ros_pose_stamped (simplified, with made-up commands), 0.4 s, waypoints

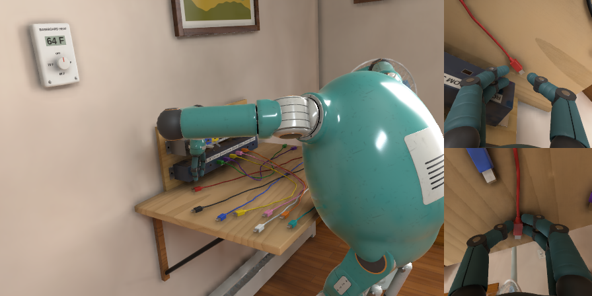R 481 -392 18, 2 -12 -99, 100 -6 3, 12, tips 0 -15 146, 12 14 147, -12 14 148. L 524 264 67, 11 6 -99, -67 75 -3, 30, tips 0 24 146, 12 -22 147, -12 -23 147. Base. Camera -639 984 553, 78 -57 -27, -61 -79 -9
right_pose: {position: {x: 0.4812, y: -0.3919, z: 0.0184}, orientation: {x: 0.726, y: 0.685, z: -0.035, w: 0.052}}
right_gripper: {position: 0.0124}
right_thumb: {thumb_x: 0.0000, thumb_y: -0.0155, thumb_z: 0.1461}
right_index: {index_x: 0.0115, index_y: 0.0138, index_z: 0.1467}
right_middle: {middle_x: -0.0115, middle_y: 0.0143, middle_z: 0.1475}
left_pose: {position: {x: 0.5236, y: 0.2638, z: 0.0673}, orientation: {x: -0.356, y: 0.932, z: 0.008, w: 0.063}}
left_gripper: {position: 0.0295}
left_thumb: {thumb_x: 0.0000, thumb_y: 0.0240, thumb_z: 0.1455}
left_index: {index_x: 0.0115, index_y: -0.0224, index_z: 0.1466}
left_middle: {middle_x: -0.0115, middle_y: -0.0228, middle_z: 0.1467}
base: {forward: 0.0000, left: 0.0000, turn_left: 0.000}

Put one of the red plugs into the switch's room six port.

right_pose: {position: {x: 0.4801, y: -0.3922, z: 0.0172}, orientation: {x: 0.726, y: 0.685, z: -0.037, w: 0.052}}
right_gripper: {position: 0.0000}
right_thumb: {thumb_x: 0.0000, thumb_y: -0.0066, thumb_z: 0.1433}
right_index: {index_x: 0.0115, index_y: 0.0078, index_z: 0.1450}
right_middle: {middle_x: -0.0115, middle_y: 0.0066, middle_z: 0.1446}
left_pose: {position: {x: 0.5273, y: 0.2636, z: 0.0668}, orientation: {x: -0.361, y: 0.930, z: 0.009, w: 0.063}}
left_gripper: {position: 0.0300}
left_thumb: {thumb_x: 0.0000, thumb_y: 0.0247, thumb_z: 0.1458}
left_index: {index_x: 0.0115, index_y: -0.0231, index_z: 0.1469}
left_middle: {middle_x: -0.0115, middle_y: -0.0255, middle_z: 0.1473}
base: {forward: 0.0000, left: -0.0003, turn_left: 0.000}
